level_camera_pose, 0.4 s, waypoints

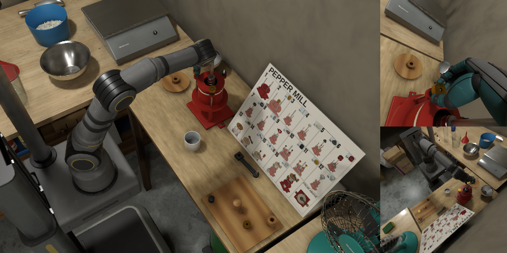R 23 985 947, 0 100 0, -4 0 100, 18, tips 13 23 104, 18 55 105, 3 54 105. Base. Camera 1183, 0 81 58, 100 0 0
R506746487500600500496500600018t500500500i500500500m500500500 B500500500

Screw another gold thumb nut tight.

R506746487500600500549500587003t502513496i499491498m500497499
